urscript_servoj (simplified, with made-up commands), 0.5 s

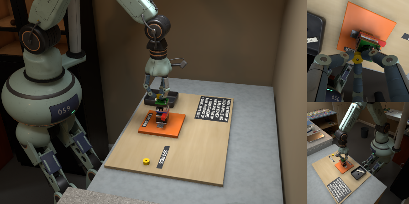R joints -18 23 105 -5 43 98, 438 146 135, 0 -1 -100, 23 -97 1, 16, tips 0 -17 146, 13 8 146, -14 8 146. Torso joints 251. Base. Camera 1110 -698 717, -56 67 -49, 78 63 -3
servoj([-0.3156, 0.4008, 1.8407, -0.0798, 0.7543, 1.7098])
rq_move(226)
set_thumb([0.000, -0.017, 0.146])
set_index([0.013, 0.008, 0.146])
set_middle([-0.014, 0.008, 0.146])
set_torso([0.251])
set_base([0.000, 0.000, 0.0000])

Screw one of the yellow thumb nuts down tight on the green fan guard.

servoj([-0.3190, 0.4008, 1.8429, -0.0807, 0.7516, 2.8127])
rq_move(252)
set_thumb([0.000, -0.007, 0.142])
set_index([0.002, 0.001, 0.140])
set_middle([-0.002, -0.002, 0.139])
